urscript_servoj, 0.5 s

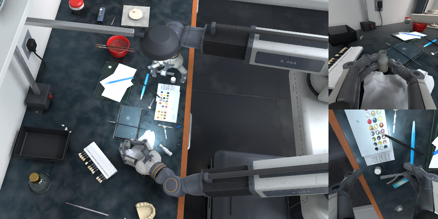R joints 10 82 120 0 -82 2, 577 -259 57, 0 0 -100, 98 -20 0, 95, tips 0 -58 146, 12 53 146, -12 54 146. L joints 2 59 125 99 -41 -30, 695 33 28, 72 -62 -30, -66 -75 -4, 17, tips 0 17 145, 12 -17 146, -12 -17 146. Torso joints 652. Camera 587 491 1180, -1 -47 -88, -99 -9 6
servoj([0.1661, 1.4231, 0.120, -0.0028, -1.4244, 0.0400]) # right
rq_move(64) # right
set_thumb([0.000, -0.058, 0.146]) # right
set_index([0.012, 0.053, 0.146]) # right
set_middle([-0.012, 0.054, 0.146]) # right
servoj([0.0316, 1.0315, 0.125, 1.7345, -0.7113, -0.5249]) # left
rq_move(222) # left
set_thumb([0.000, 0.017, 0.145]) # left
set_index([0.012, -0.017, 0.146]) # left
set_middle([-0.012, -0.017, 0.146]) # left
set_torso([0.652])

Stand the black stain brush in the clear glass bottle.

servoj([0.1329, 1.4322, 0.143, 0.0039, -1.4313, 0.8911]) # right
rq_move(125) # right
set_thumb([0.000, -0.044, 0.144]) # right
set_index([0.012, 0.036, 0.136]) # right
set_middle([-0.012, 0.037, 0.137]) # right
rq_move(253) # left
set_thumb([0.000, -0.007, 0.133]) # left
set_index([0.012, 0.002, 0.139]) # left
set_middle([-0.012, 0.001, 0.139]) # left
